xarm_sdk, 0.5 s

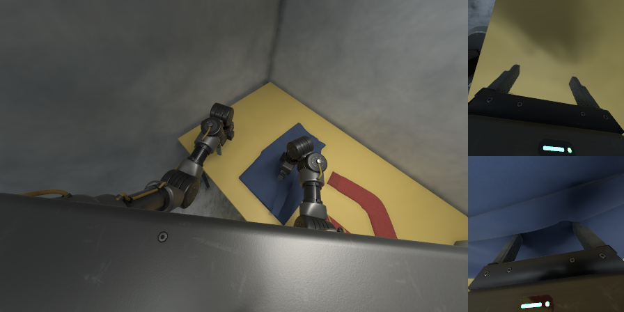R 481 -199 820, 1 1 -100, -88 48 0, 100. L 562 102 874, 0 0 -100, 94 -34 0, 100. Base. Camera 116 7 1563, 49 5 -87, 11 -99 0
right.set_servo_cartesian([480.8, -199.4, 819.7, -179.8, 0.7, -118.5])
right.set_gripper_position(775)
left.set_servo_cartesian([561.6, 101.8, 873.5, 179.9, 0.1, 69.9])
left.set_gripper_position(770)
base.move(0.0, 0.0, 0.0)

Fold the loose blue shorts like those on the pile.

right.set_servo_cartesian([459.1, -235.2, 819.5, -179.3, 1.8, -118.0])
left.set_servo_cartesian([561.5, 101.7, 873.6, 179.9, 0.1, 69.9])
